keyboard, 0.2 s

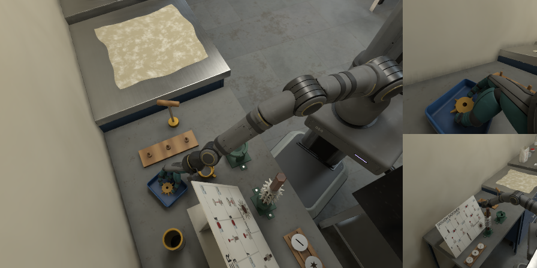R -165 866 256, -34 74 -58, -86 1 51, 27, tips 13 10 105, 12 64 106, 5 37 56. Camera 888, -5 88 47, 100 5 0

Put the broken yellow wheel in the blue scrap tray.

> r3 x1 thumb 0 2 0 middle 0 -1 3
